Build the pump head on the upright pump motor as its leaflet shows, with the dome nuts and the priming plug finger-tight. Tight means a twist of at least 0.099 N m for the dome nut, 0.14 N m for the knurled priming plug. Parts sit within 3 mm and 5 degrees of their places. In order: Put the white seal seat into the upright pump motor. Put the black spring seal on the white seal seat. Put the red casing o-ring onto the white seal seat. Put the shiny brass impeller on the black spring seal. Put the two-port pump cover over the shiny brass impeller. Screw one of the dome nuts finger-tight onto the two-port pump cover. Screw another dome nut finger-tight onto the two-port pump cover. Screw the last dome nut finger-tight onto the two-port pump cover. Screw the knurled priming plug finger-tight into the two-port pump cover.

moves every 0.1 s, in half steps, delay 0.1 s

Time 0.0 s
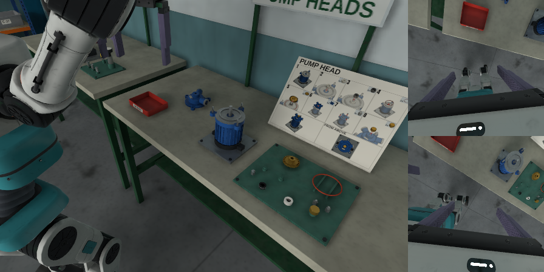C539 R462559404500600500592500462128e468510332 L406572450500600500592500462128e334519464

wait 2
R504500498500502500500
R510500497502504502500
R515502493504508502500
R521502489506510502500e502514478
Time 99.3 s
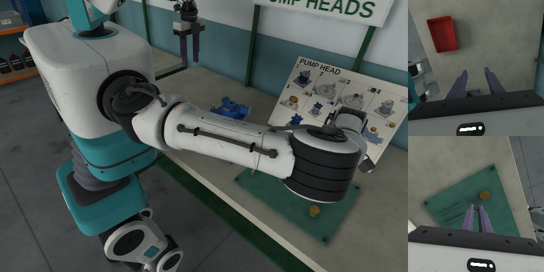C539 R583643368501600500404501473014e540555310 L488603504500600500571500570052e413534512

R459452575500428500500
R457456575500424500500
R457456573500424500500
R457456573500424502500e515470549
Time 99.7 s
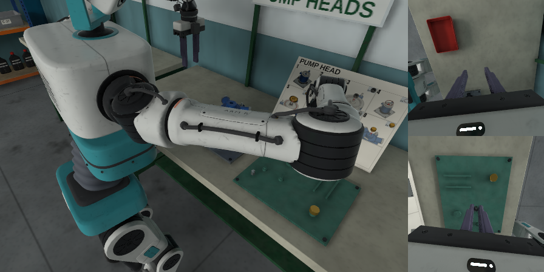C539 R574632384501600500431501428014e543551317 L488603504500600500571500570052e413534512

R457456575500424502500
R459458575500424500500
R459458573500424500500
R457458573500424500500
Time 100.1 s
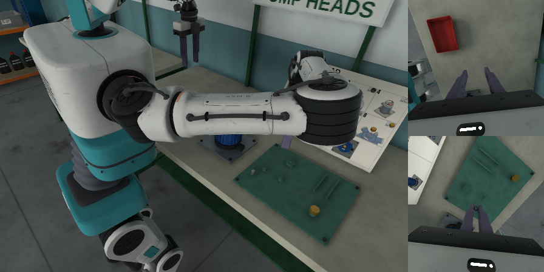C539 R564622400501600500482500402014e546545330 L488603504500600500571500570052e413534512

R457458575500424500500
R457458575500424500500e501474564
R457460575500424500500
R456462577500424500500
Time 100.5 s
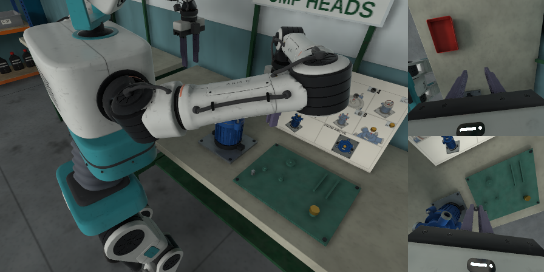C539 R555613417501600500539500408014e547540344 L488603504500600500571500570052e413534512

R456468577500424500500
R454472581500426500500
R452476583500432500500
R454486579502450500500e483494575
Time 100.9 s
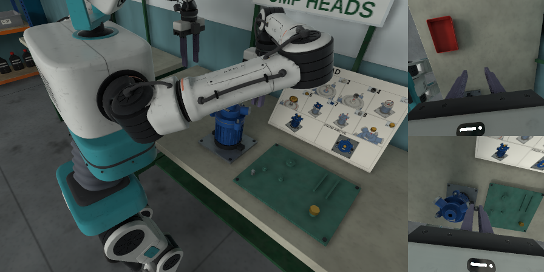C539 R545606434500600500582499443014e545539361 L488603504500600500571500570052e413534512

R461498567502470500500e481494565
R475512544502486500500
R488522521502494500500
R497518508
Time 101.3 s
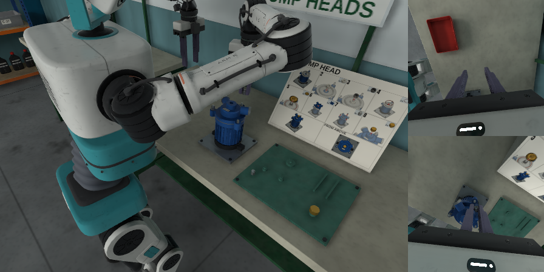C539 R538607446500600500592500461014e542539371 L488603504500600500571500570052e413534512

R500506502500500500500
hold
hold
R500512498
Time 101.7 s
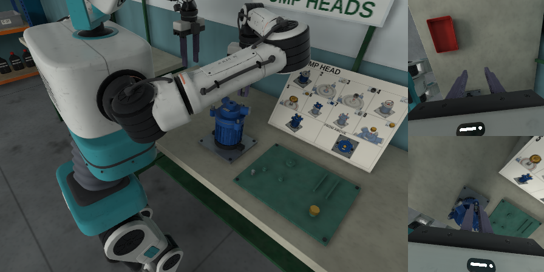C539 R538608447500600500592500462014e542539372 L488603504500600500571500570052e413534512

R500524498
R500528500500498500500
R500526500
R500522500
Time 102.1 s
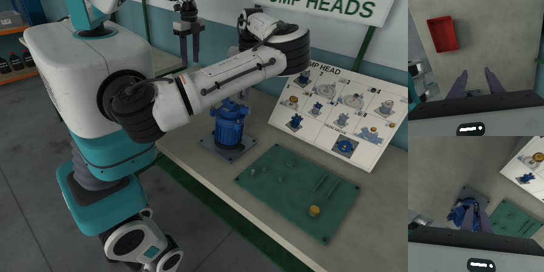C539 R538613447500600500593500462014e543542372 L488603504500600500571500570052e413534512

R500518500
R500516500
R500512500
R500514500
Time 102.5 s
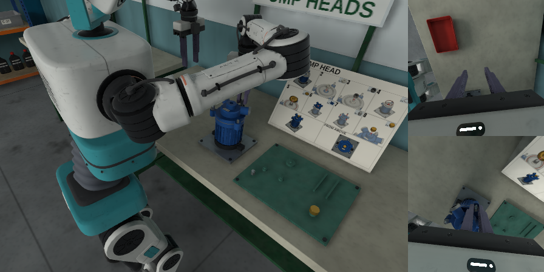C539 R538616447500600500593500462014e543543372 L488603504500600500571500570052e413534512

R500516500
hold
hold
hold
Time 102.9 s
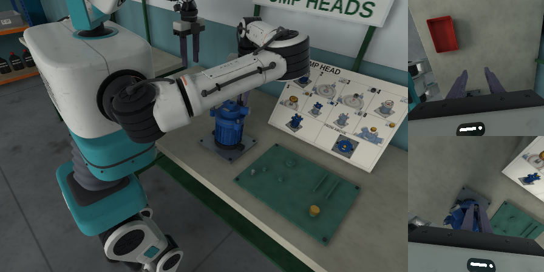C539 R538618447500600500593500462013e543544372 L488603504500600500571500570052e413534512

R500504498500548500500
R500504498500596500500e496488502
R500504498500614502500
R500504498500616502500
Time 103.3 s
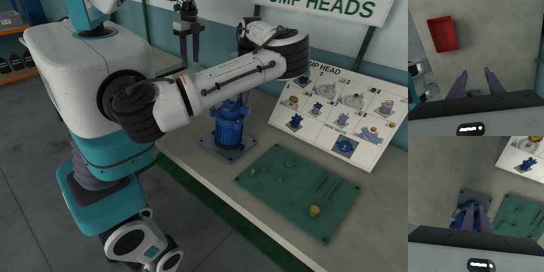C539 R538618447500600500567500426012e543542372 L488603504500600500571500570052e413534512

R500504498500618500500e494482506
R500504500500618500500
R500504500500618502500
R500504498500618502500
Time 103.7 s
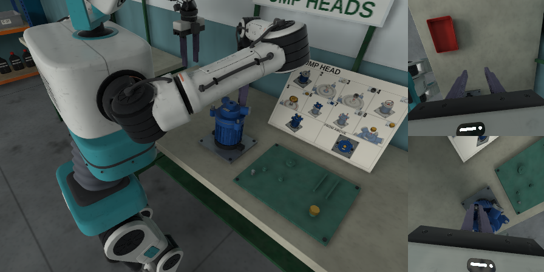C539 R538618447500600500486500401012e541539373 L488603504500600500571500570052e413534512

R500504498500618500500e492480501
R500504498500616500500
R500504498500616500500
R500504498500618500500
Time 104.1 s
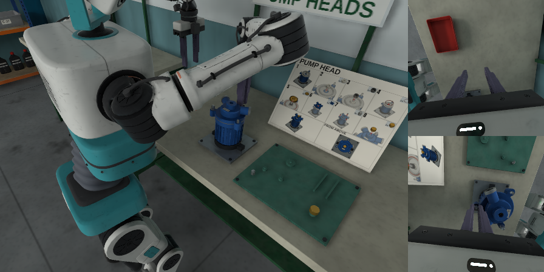C539 R538618447500600500415500447012e540535374 L488603504500600500571500570052e413534512

R502504498500618502500e490478503
R500504498500616500500
R500504498500616500500
R500504498500618500500
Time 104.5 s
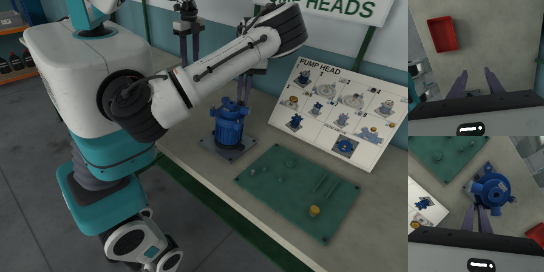C539 R538618447500600500405500531012e538531374 L488603504500600500571500570052e413534512

R500504498500618500500
R500504498500616500500e481474509
R500504498500616500500e488484505
R500504498500618500500
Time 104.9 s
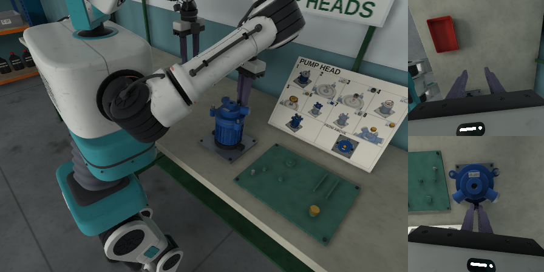C539 R538618447500600500453500588012e535527376 L488603504500600500571500570052e413534512

R500504498500618502500e500500500
R500504498500618502500
R500504498500616502500e504504498
R500504498500608500510
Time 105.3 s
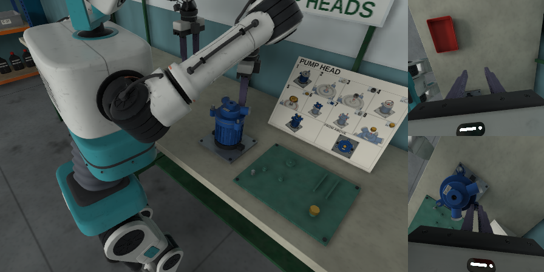C539 R538618447500600500547500588012e534526376 L488602504500600500571500570052e413534512

R500504498500570500509
hold
hold
R500498500500492500500
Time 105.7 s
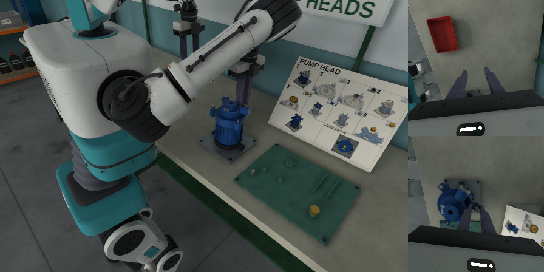C539 R538619447500600500579500562022e534525376 L488603504500600500571500570052e413534512

R500498500500452500500
R500498502500408500500
R502500500500388500500
R502500500500386500500
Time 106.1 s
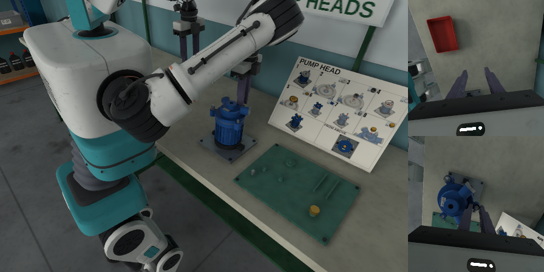C539 R538618447500600500543500590021e536529375 L488603504500600500571500570052e413534512

R500500500500384500500
R500500500500384498500
R500500500500384498500
R498500500500384500500
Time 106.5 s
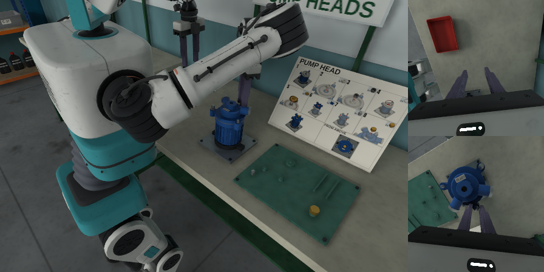C539 R538618447500600500459500591021e539534373 L488603504500600500571500570052e413534512

R500500500500384500500
R500500500500386500500e506514500
R498500500498386500500
R498500502500384500500
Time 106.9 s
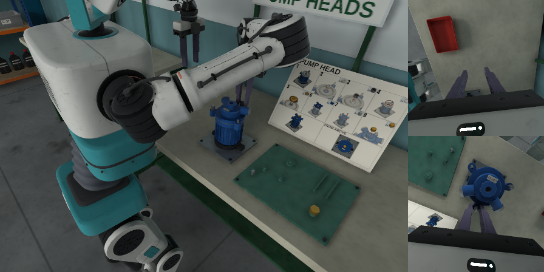C539 R538618447500600500404500527021e541537373 L488603504500600500571500570052e413534512

R500500500500384500500
R500500500500384500500
R500500500500384500500e504512496
R500500500500384500500
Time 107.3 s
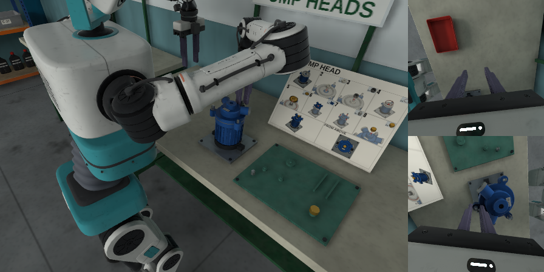C539 R538618447500600500412500453021e542541372 L488603504500600500571500570052e413534512

R500500500500384500500
R500500498500384500500
R500500498500384500500e502508500
R500500500500384498500
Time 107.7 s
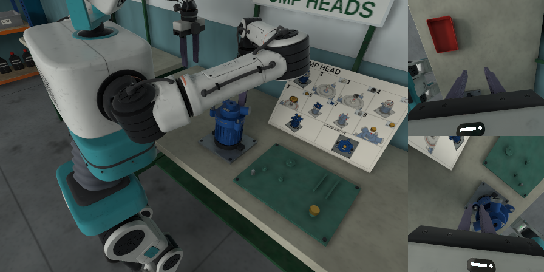C539 R538618447500600500491500400021e543544372 L488603504500600500571500570052e413534512

R500500502500386498500
R500500500498386500500
R502500500498384500500
R500500500500392500479
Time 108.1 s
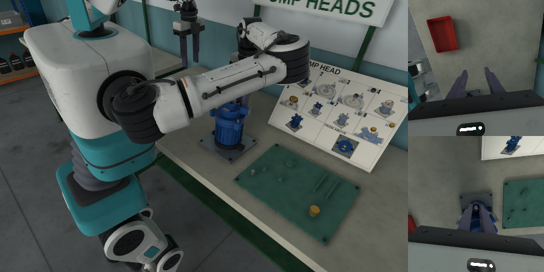C539 R538618447500600500570500428021e544547372 L488603504500600500571500570052e413534512

R500500500500432500500
hold
hold
R500500500500500500500
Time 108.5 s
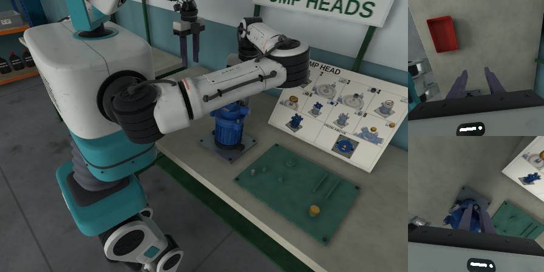C539 R538618447500600500593500462021e544548372 L488603504500600500571500570052e413534512

hold
hold
hold
R500500498500548500500e498488500
R500500498500598500500
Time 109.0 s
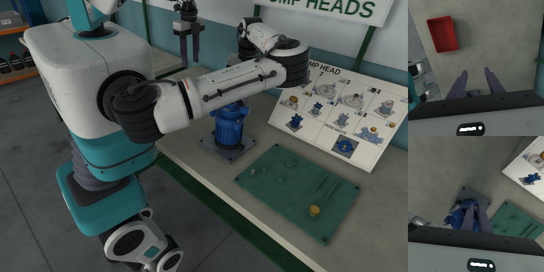C539 R538618447500600500591500459012e544547372 L488603504500600500571500570052e413534512

R502500498500616500500
R502500498500616500500
R502500498500616500500e496484502
R502500498500618500500
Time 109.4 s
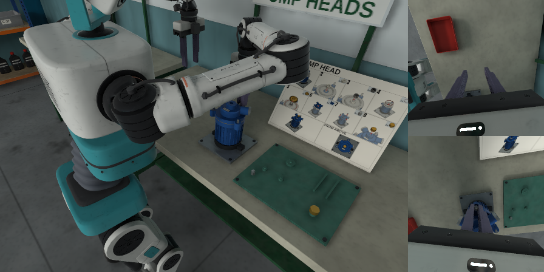C539 R538618447500600500529500404012e543545372 L488603504500600500571500570052e413534512

R502500498500618500500
R502500498500616500500
R502500498500616500500
R502500498500618500500e494480502
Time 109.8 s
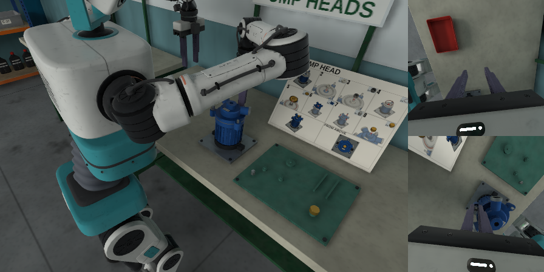C539 R538618447500600500446500416012e543542372 L488603504500600500571500570052e413534512

R502500498500618500500
R502500496500618500500
R500500496500618500500
R500500496500616500500
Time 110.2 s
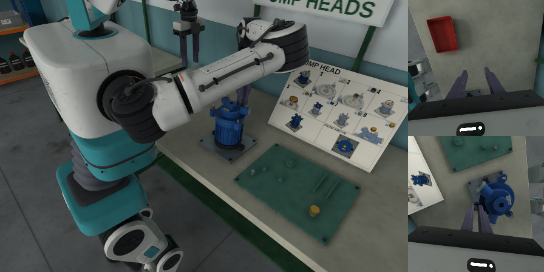C539 R538618447500600500401500488012e542539373 L488603504500600500571500570052e413534512

R500500496500616500500e492478503
R500500496500618500500
R500500498498618500500
R500500498498616502500
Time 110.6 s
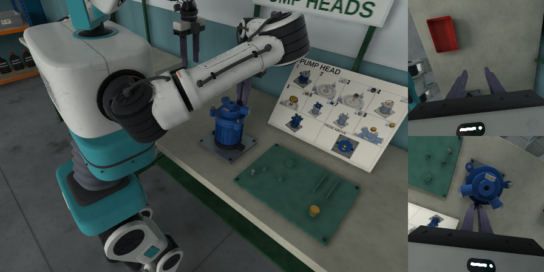C539 R538618447500600501427500569012e540535373 L488603504500600500571500570052e413534512

R500500498500616502500e488476505
R500500498500616500500
R500500498500616500500
R500500498500616500500
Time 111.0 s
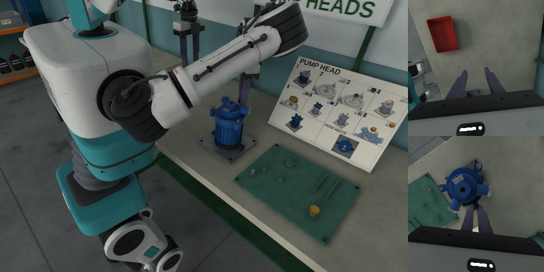C539 R538618447500600500506500600012e537530374 L488603504500600500571500570052e413534512

R500500498498616500500
R500500498498608500510
R500500498500568500509
hold
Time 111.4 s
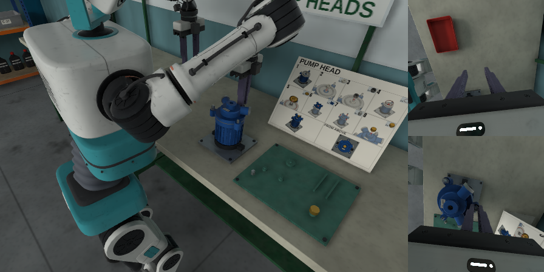C539 R538618447500600500576500565012e535526375 L488603504500600500571500570052e413534512

hold
R500500502498492500500
R498500502498452500500
R500500500500408500500
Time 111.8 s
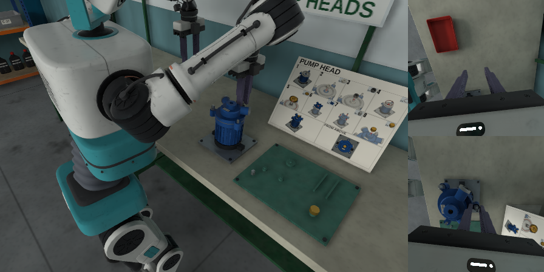C539 R538618447500600500575500567021e535527376 L488603504500600500571500570052e413534512

R500500498500388500500e513518491
R500500500500384500500
R500500502500384500500
R500500500500384500500
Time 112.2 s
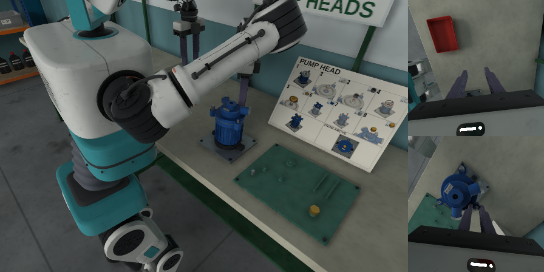C539 R538618447500600500501500600021e538532374 L488603504500600500571500570052e413534512

R500500500500384500500
R500500500500384500500e508516497
R500500500500384500500
R500500500500384500500
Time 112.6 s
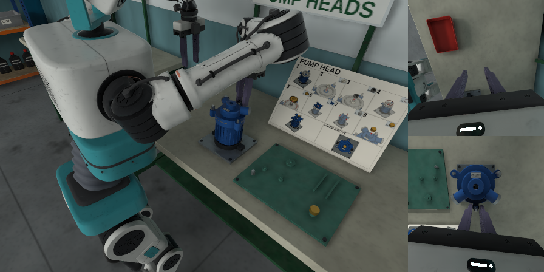C539 R538618447500600500424500565021e540536373 L488603504500600500571500570052e413534512

R500502500500384500500
R500500500500384500500
R500500500500384500500e504510496
R500500500500386500500
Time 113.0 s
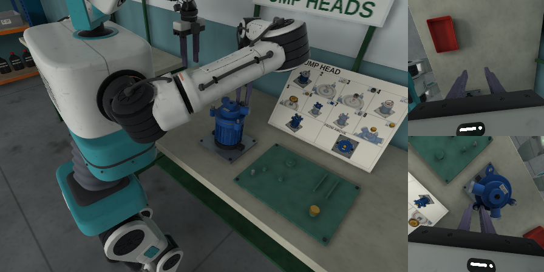C539 R538618447500600500400500494021e542539373 L488603504500600500571500570052e413534512

R500500500500386500500
R500502500500384500500
R502500500500384500500
R500500500500384500500
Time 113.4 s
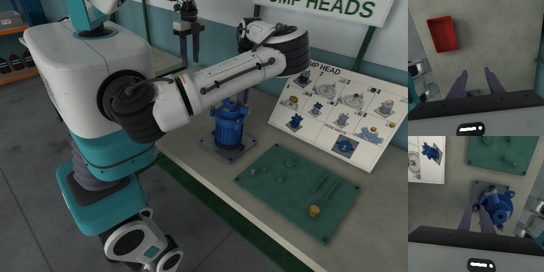C539 R538618447500600500449500414021e543543372 L488603504500600500571500570052e413534512

R500500500500384500500e502508500
R498500500498384500500
R500500500498384498500
R500500500500384500500
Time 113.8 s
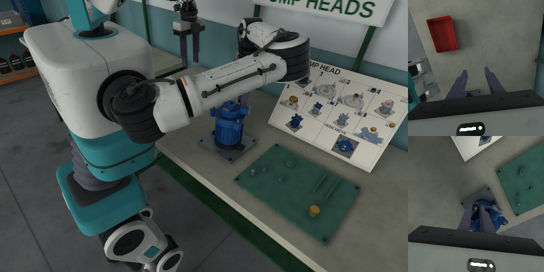C539 R538618447500600500533500406021e544546372 L488603504500600500571500570052e413534512

R500500500500386500500
R500500500500394500479e500502500
R500500500500432500500
hold
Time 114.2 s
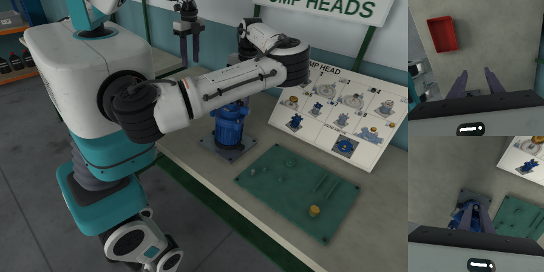C539 R538618447500600500591500458021e544547372 L488603504500600500571500570052e413534512

R500502500500496500500
hold
hold
hold
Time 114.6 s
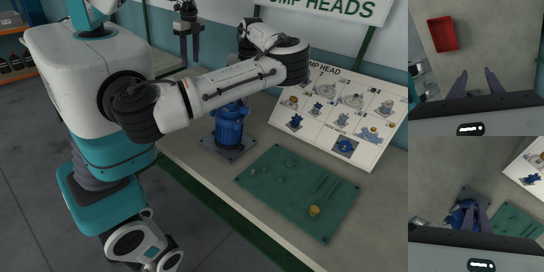C539 R538618447500600500593500463012e544547372 L488603504500600500571500570052e413534512

hold
R502502500500550500500
R502502500500598500500
R502502500500614500500
R502502498500616500500
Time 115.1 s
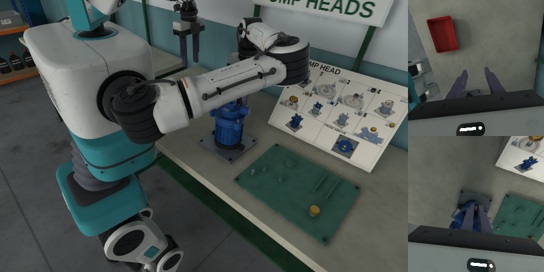C539 R538618447500600500566500425012e544546372 L488603504500600500571500570052e413534512

R502502498500616500500
R502502498500616500500e496484502
R502502498500618500500
R502502498500618500500
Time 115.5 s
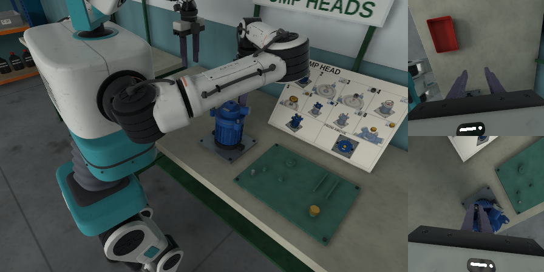C539 R537618447500600500486500401012e543543372 L488603504500600500571500570052e413534512

R502502498500616500500
R502502498500616500500e496484502
R502502496500618500500
R502502496500618500500
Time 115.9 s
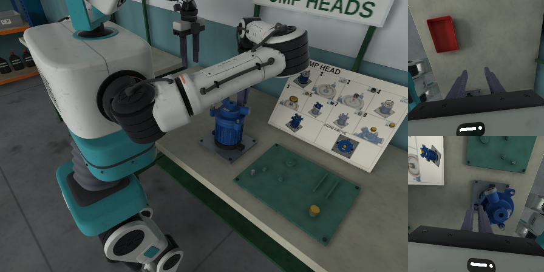C539 R538618447500600500415500447012e542540373 L488602504500600500571500570052e413534512

R502502496500616500500
R500502496500616500500e492480501
R500502496500616500500
R500502496500616502500
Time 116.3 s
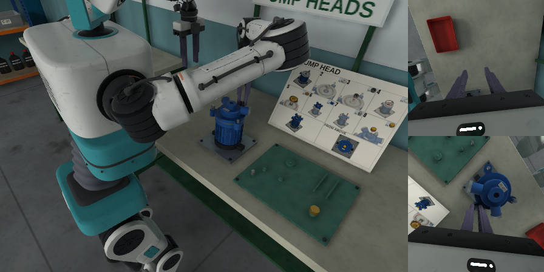C539 R538618447500600501405500531012e541537373 L488603504500600500571500570052e413534512

R500502496500616502500
R500502496498618500500e487476507
R500502498498618500500
R500502498498616500500
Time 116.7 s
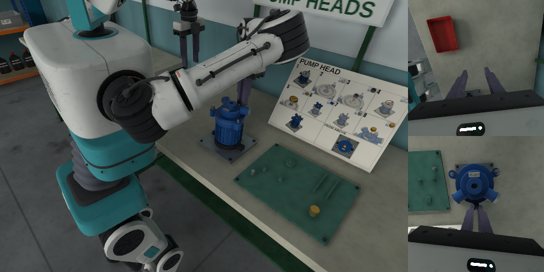C539 R538618447500600501463500593012e539533374 L488603504500600500571500570052e413534512

R500502498500616502500
R498502498500616502500
R498502498500616500500e483474509
R500502498498608500510
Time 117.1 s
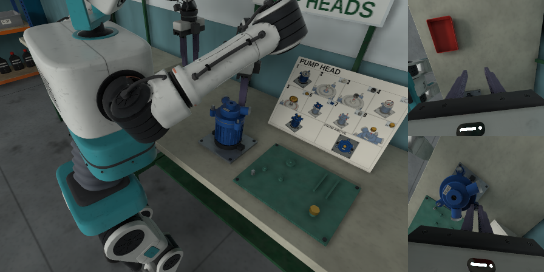C539 R538618447500600501548499588012e536528375 L488603504500600500571500570052e413534512

R500502498498566500509
R500502500500524500500
hold
R500500500
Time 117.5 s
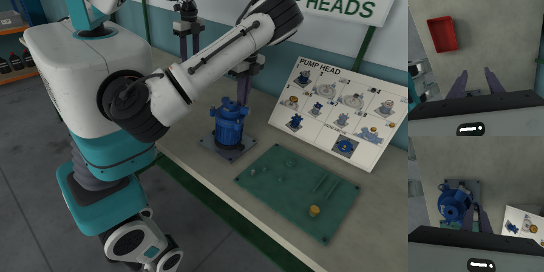C539 R538619447500600500579500561022e535526376 L488603504500600500571500570052e413534512

hold
R500498502500490500500
R500498502500450500500
R500500500500408500500
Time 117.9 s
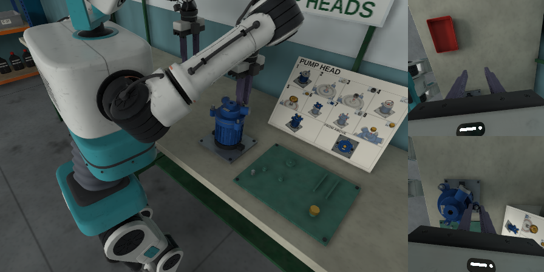C539 R538618447500600500574500567021e535527375 L488603504500600500571500570052e413534512

R500500498500390500500
R500500500500386500500
R500500500500384500500
R500500500500384500500e508516497
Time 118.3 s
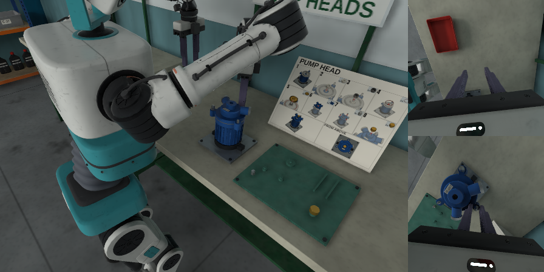C539 R538618447500600500501500600021e539533374 L488603504500600500571500570052e413534512

R500502500500384498500
R500500500500384498500
R500500500500384500500
R502500500500384500500
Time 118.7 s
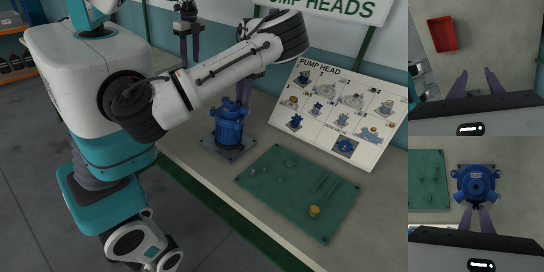C539 R538618447500600500424500565021e541537373 L488603504500600500571500570052e413534512

R500502500500384500500
R500500500500384500500e504510500
R500500500498386500500
R500500502500386500500
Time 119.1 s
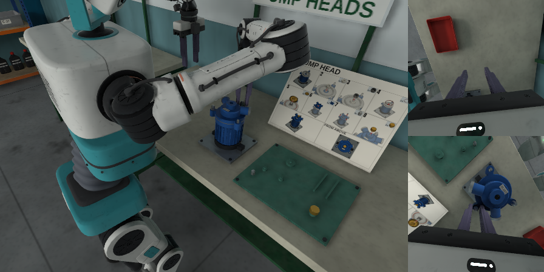C539 R538618447500600500401500483021e542540373 L488603504500600500571500570052e413534512

R500502500500384500500
R500500498500384500500
R500500500500384500500
R498500500498384500500e502510502
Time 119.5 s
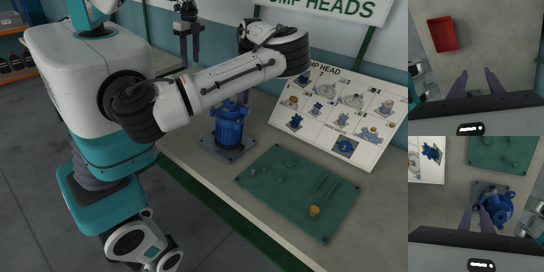C539 R538618447500600500449500414021e543544372 L488603504500600500571500570052e413534512

R500500500500384500500
R500500500500384500500
R500502500500384500500
R500500502500384498500e500504504
